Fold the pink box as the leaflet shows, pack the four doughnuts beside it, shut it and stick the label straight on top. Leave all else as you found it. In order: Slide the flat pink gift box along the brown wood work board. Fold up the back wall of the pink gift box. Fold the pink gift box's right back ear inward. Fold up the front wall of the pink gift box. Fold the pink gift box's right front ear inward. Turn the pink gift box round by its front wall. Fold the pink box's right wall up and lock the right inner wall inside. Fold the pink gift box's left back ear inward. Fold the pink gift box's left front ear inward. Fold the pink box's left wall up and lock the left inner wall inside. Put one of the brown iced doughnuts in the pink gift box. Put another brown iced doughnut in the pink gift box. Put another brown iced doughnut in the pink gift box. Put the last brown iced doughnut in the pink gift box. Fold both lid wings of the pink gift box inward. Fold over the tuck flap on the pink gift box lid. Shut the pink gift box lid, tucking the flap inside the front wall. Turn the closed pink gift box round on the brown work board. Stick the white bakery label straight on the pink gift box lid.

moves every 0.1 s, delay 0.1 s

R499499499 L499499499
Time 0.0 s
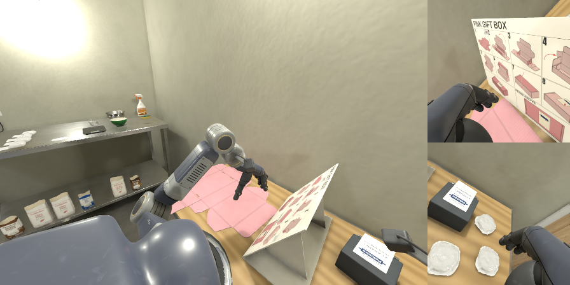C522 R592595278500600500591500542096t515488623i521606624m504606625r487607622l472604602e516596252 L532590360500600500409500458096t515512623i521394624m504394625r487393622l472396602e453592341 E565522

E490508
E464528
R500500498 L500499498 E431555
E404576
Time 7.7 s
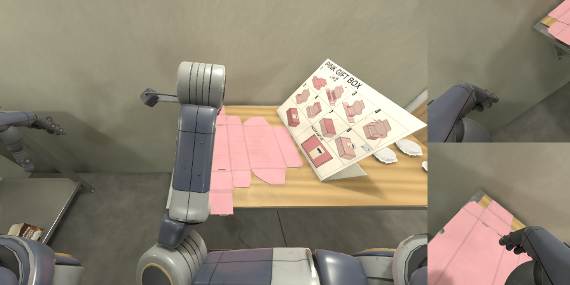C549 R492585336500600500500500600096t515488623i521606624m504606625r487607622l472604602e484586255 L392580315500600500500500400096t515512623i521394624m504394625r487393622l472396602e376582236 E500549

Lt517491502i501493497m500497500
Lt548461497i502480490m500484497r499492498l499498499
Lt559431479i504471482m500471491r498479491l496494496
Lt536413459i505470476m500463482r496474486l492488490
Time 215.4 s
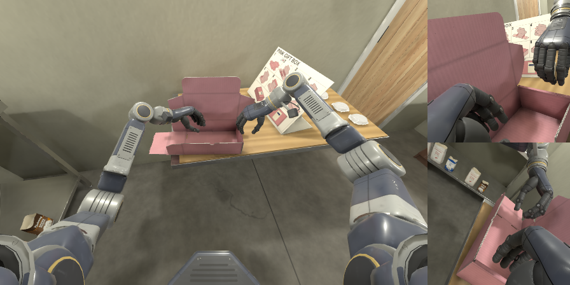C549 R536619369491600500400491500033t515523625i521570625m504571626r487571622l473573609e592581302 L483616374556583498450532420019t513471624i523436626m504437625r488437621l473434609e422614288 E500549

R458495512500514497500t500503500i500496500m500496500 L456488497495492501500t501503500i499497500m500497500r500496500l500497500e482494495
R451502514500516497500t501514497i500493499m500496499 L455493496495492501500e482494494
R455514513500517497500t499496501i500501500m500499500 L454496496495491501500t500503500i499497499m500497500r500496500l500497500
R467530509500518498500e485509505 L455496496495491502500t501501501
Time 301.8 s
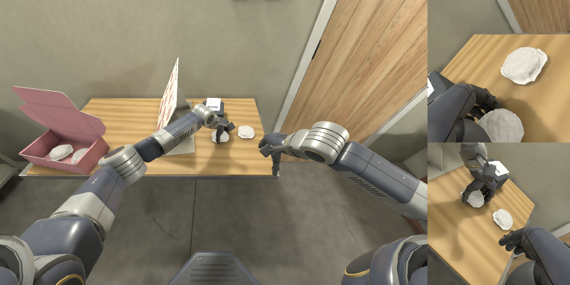C549 R547614332500600500483500598096t515489623i521605624m504605626r487606621l473600604e618583269 L511645386506600497450500414068t515493624i521411626m504409625r487414622l472414609e438592309 E500549

R494501546500498501500e487496529 L500462499
R493501552500499501500e485494532 L493465493500499500500
R493501553500499501500e482494532 L484479484500496501500
R493501553501498501500e480495530 L474488474500494501500
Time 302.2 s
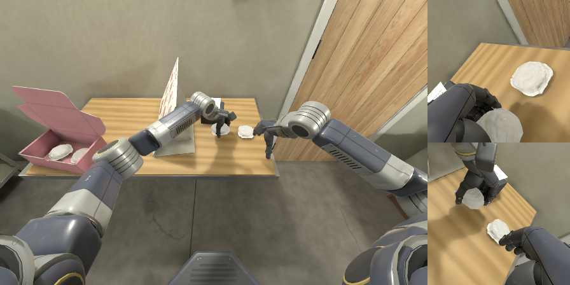C549 R545614351498600499480501598096t515489623i521605624m504605626r487606621l473600604e613581280 L510632385506600497450500413068t516494624i521411626m504410625r487414622l472414609e435588311 E500549

R493501553501498501500e479494529 L467489467500494501500
R493501553501499502500e475495530 L462489463500495501500
R493502553501499502500e472495530 L462489462500495501500e461507479
R494507551501498501500e469497528 L462488462500494501500
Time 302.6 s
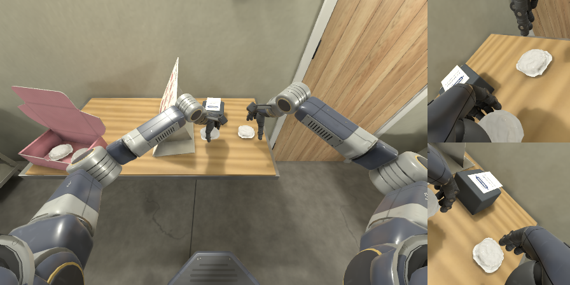C549 R542615374496600498478501597096t515489623i521605624m504605626r487606621l473600604e604579293 L497627372505600498458500409068t516494624i521411626m504410625r487414622l472414609e420591304 E500549

R495513548e467499526 L462488462499494502500
R496520535501499501500e473504518 L462489463499494502500
R499524516501499502500 L463489463500495501500
R500520502 L463488462500495501500
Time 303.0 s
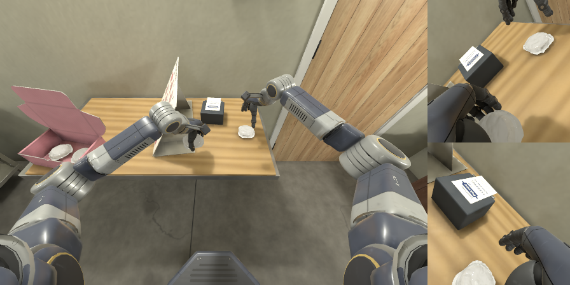C549 R540621394494600498475501597096t515489623i521605624m504605626r487606621l473600604e591578303 L481622356503600499467500406068t516494624i521411626m504410625r487414622l472414609e405594293 E500549

R501508498 L463488461499494502500
L463488462499494502500e476501468
R500499499500500500500 L463488463499495501500e477501465
L467490468500495501500e482501468
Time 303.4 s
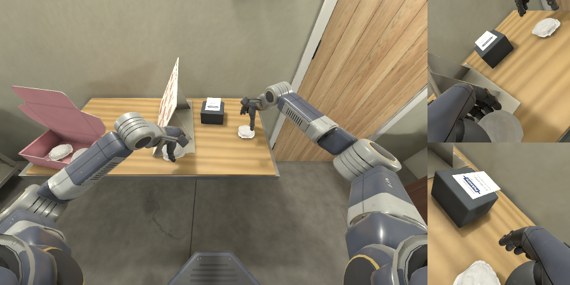C549 R540626395493600498475500597096t515489623i521605624m504605626r487606621l473600604e591581303 L464617340502600500475501403068t516494624i521411626m504410625r487414622l472414609e394597279 E500549

L475493475500494502500
L486496485
L495498494
L499499498
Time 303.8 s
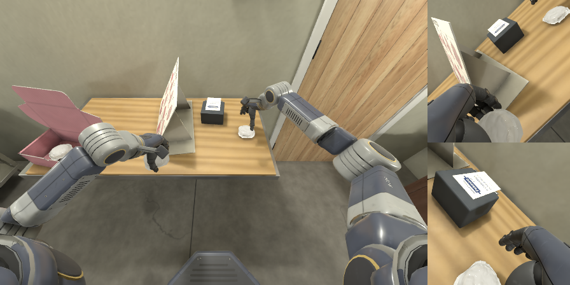C549 R540626395493600498475500597096t515489623i521605624m504605626r487606621l473600604e591581304 L454613330500600501482501402068t516494624i521411626m504410625r487414622l472414609e388597268 E500549

hold
hold
L500499499500499500500
R501499499
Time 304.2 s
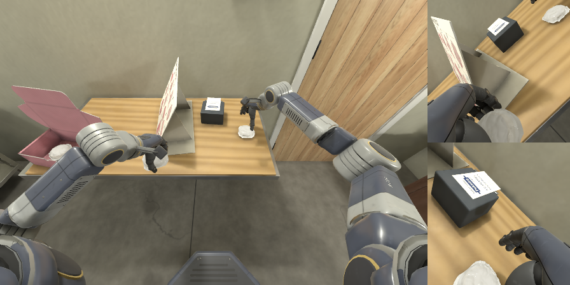C549 R540626395493600498475500597096t515489623i521605624m504605626r487606621l473600604e590581303 L453613329500600500482500402068t516494624i521411626m504410625r487414622l472414609e388597268 E500549

R501499499 L501500499500500500500
hold
hold
L500499499
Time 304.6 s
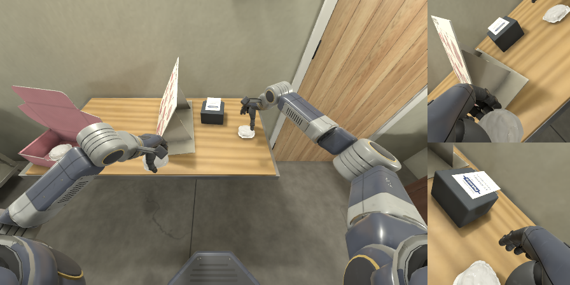C549 R540626395493600498475500597096t515489623i521605624m504605626r487606621l473600604e591581303 L453613329500600500483500401068t516494624i521411626m504410625r487414622l472414609e388597268 E500549

hold
R500502498
R499519498
R499536498t500503501i500497501m500497500r500496500l499501500
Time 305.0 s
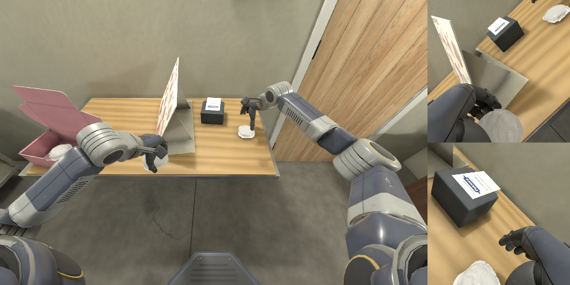C549 R540626395493600498475500597096t515489623i521605624m504605626r487606621l473600604e591581303 L453613329500600500483500402068t516494624i521411626m504410625r487414622l472414609e388597268 E500549

R499538498
R500530499e494511498
R500520499e496506499
R500513499
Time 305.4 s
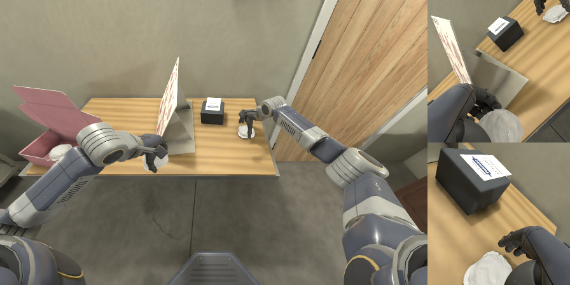C549 R540641395493600498475500597096t515492624i521602625m504602626r487602621l472601604e588588302 L453613329500600500483500401068t516494624i521411626m504410625r487414622l472414609e388597268 E500549

hold
R500501499
hold
Rt500508500i500491500m500492500r500491500l500495502
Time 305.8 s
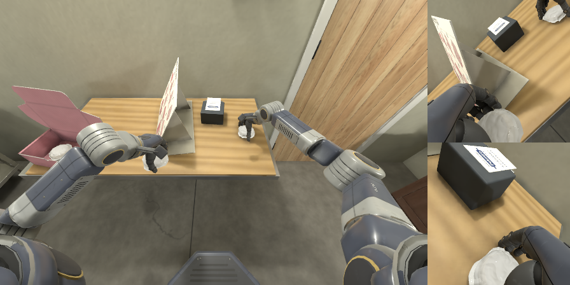C549 R540645395493600498475500597095t515492624i521602625m504602626r487602621l472601604e588589302 L453613329500600500483500401068t516494624i521411626m504410625r487414622l472414609e388597268 E500549

Rt500511500i500488500m500489500r500488500l500492504
Rt499510500i500490500m500489500r500494500l500494503
Rt499503500i500499500m500499500r500496500l500495502
Rt500505500i500498500m500499500r500494500l501494502
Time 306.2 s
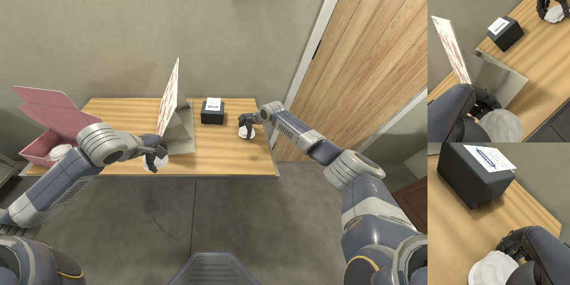C549 R540645395493600498475500597075t515501625i521591625m504592626r487592621l472595607e588589302 L453613329500600500483500402068t516494624i521411626m504410625r487414622l472414609e388597268 E500549

hold
Rl500497501
Rt500503500i500498500m500498500r500498500l500498500
Rt500503500i500497500m500498500r500498500l500498500
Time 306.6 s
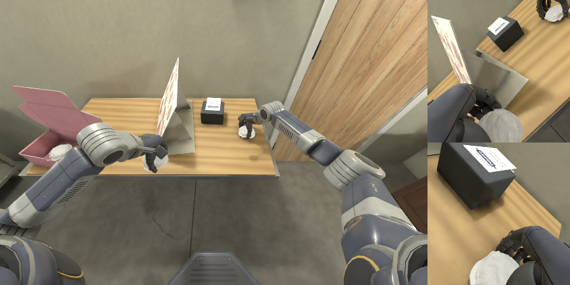C549 R540645395493600498475500597072t515504625i521590625m504592626r487587621l473589609e588589302 L453613329500600500483500401068t516494624i521411626m504410625r487414622l472414609e388597268 E500549

Rm500498500
Rt500504500i500497500m500498500r500498500l500499500
Rm500498500r500497500l500499500
Rt499503500l500499500
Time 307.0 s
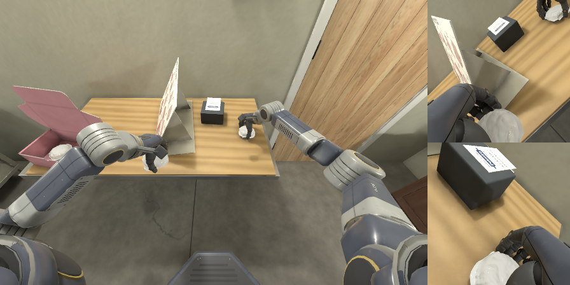C549 R540645395493600498475500597069t516505624i521589625m504590626r487586621l473587609e588589302 L453613329500600500483500401068t516494624i521411626m504410625r487414622l472414609e388597268 E500549

R500497499m500498500l500499500
R500491499t500502500r500498500l500499500
R500482499t500501500
R500469499
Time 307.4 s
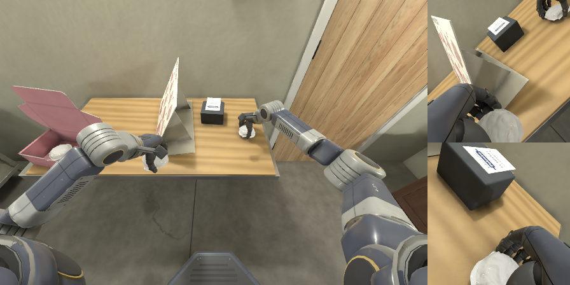C549 R540643395493600498475500597068t515506624i521588625m504589626r487584621l473585609e588589302 L453613329500600500483500402068t516494624i521411626m504410625r487414622l472414609e388597268 E500549

R501461495
R502470485500500499500e514488496
R504484473500501499500e521494488
R505489460500501499500
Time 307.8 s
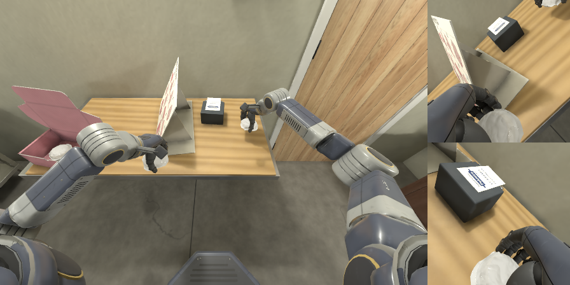C549 R540630392494600499475500597068t515505624i521588625m504588626r487584621l473585609e592584301 L453613329500600500483500402068t516494624i521411626m504410625r487414622l472414609e388597268 E500549

R506487453500501499500
R506487450500502499500
R506487449500502499500e524501474
R506486449499501498500e522498475
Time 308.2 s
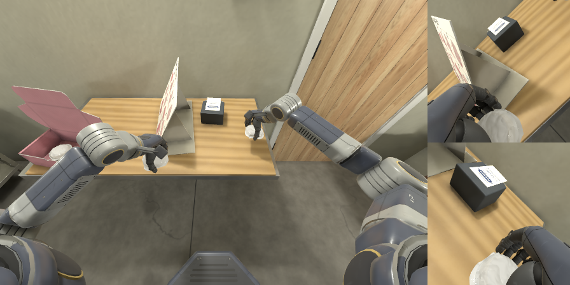C549 R542625374495600500477499597068t515505624i521588625m504588626r487584621l473585609e604585291 L453613329500600500483500402068t516494624i521411626m504410625r487414622l472414609e387597268 E500549

R507486450499501498500e519499475
R507487450e518498474
R506487450499501499500
R506486450499502499500
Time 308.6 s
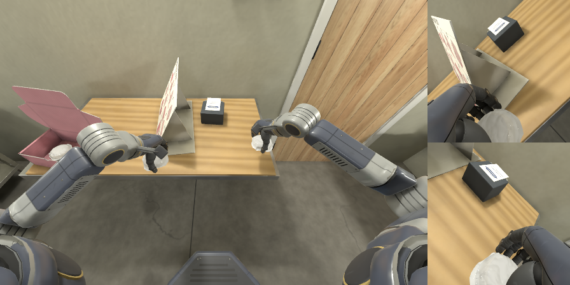C549 R545619352497600500479499598068t515505624i521588625m504588626r487584621l473585609e613585279 L453613329500600500483500402068t516494624i521411626m504410625r487414622l472414609e388597268 E500549

R506486452500502499500
R505489461500501498500e510496481
R503493473499501498500e506495490
R501496486e503497496
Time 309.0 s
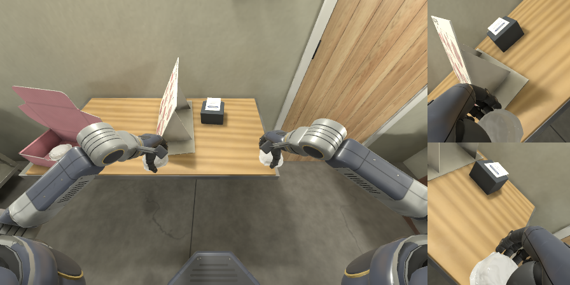C549 R548614333499600501482499598069t515505624i521588625m504588626r487584621l473585609e618585268 L453613330500600500483500402068t516494624i521411626m504410625r487414622l472414609e388597268 E500549

Re501499500
hold
hold
L500499499
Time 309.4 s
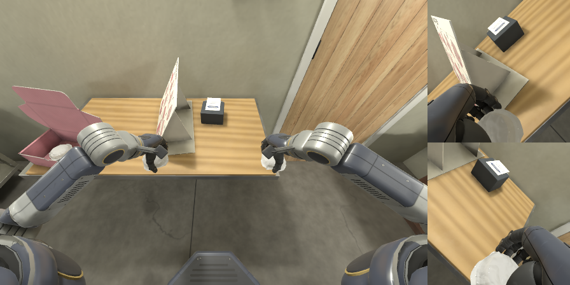C549 R548613329500600500482500598069t515505624i521588625m504588626r487584621l473585609e619584267 L453613330500600500483500401068t516494624i521411626m504410625r487414622l472414609e388597268 E500549

hold
B500502500
B499506499
B498512498
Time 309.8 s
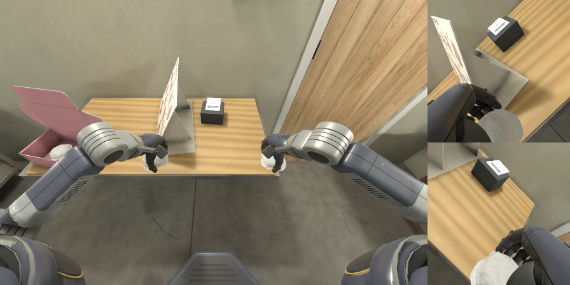C549 R548613330500600500482500598069t515505624i521588625m504588626r487584621l473585609e619584267 L453613330500600500483500402068t516494624i521411626m504410625r487414622l472414609e387597268 E500549

B498518497
B498525497
B497531496
B496536495
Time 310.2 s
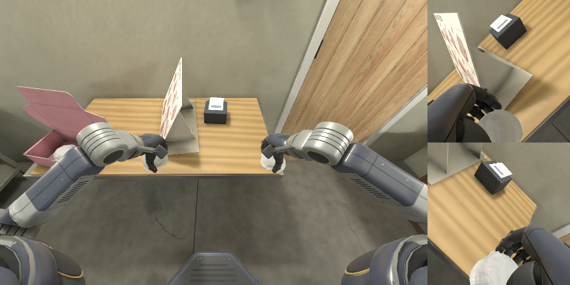C549 R548613330500600500482500598069t515505624i521588625m504588626r487584621l473585609e618584267 L453613330500600500483500401068t516494624i521411626m504410625r487414622l472414609e387597268 E500549

R499499499 B495541494
B494545493
B494550492
B494554492
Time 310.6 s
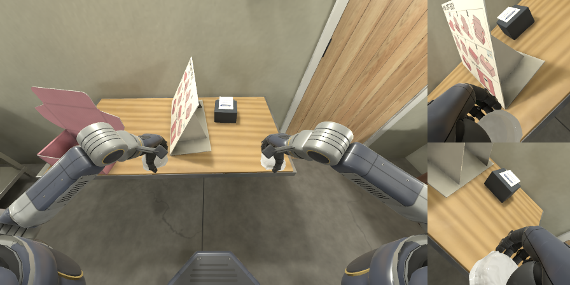C549 R548613330500600500482500598069t515505624i521588625m504588626r487584621l473585609e619584267 L453613329500600500483500401068t516494624i521411626m504410625r487414622l472414609e387597268 E500549

B494559491
B493562491
B493565490
B493567490
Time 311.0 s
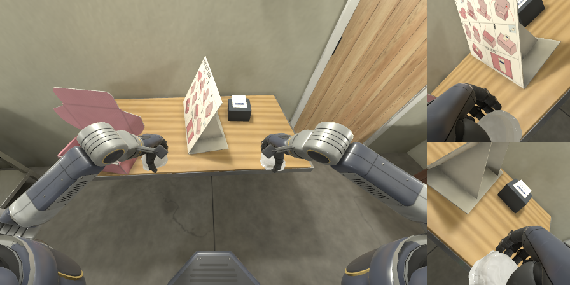C549 R548613330500600500482500598069t515505624i521588625m504588626r487584621l473585609e619584267 L453613330500600500483500402068t516494624i521411626m504410625r487414622l472414609e387597268 E500549

B492570490
B492571490
B492572489
B492573489
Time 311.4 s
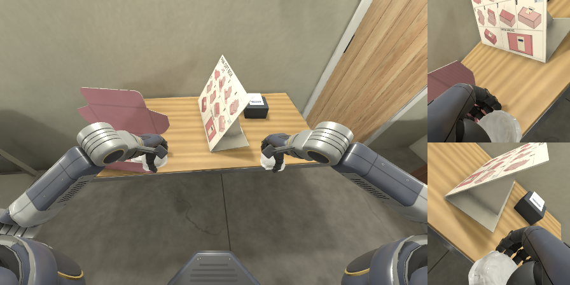C549 R548613330500600500482500598069t515505624i521588625m504588626r487584621l473585609e619584267 L453613330500600500483500401068t516494624i521411626m504410625r487414622l472414609e387597268 E500549

B492573489
B492572489
B492571489
B492570490
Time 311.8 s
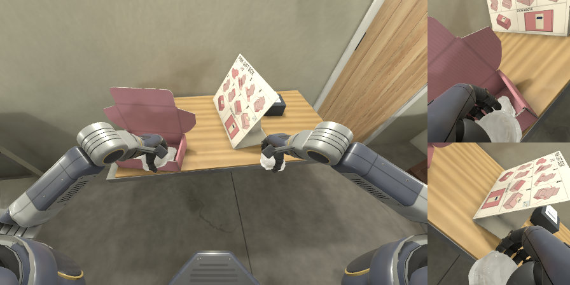C549 R548613330500600500482500598069t515505624i521588625m504588626r487584621l473585609e619584267 L453613330500600500483500402068t516494624i521411626m504410625r487414622l472414609e388597268 E500549

B493568490
B493565491
B493562491
B493559491
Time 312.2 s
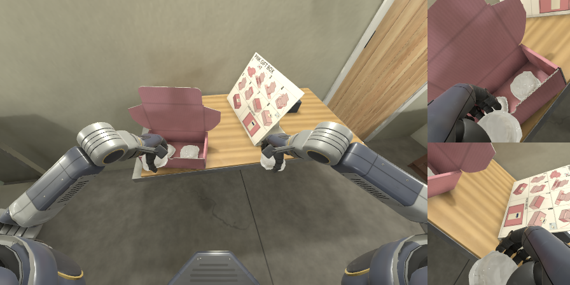C549 R548613330500600500482500598069t515505624i521588625m504588626r487584621l473585609e620584267 L453613330500600500483500402068t516494624i521411626m504410625r487414622l472414609e388597268 E500549

B494555491
B495550493
B495546494
B495541494
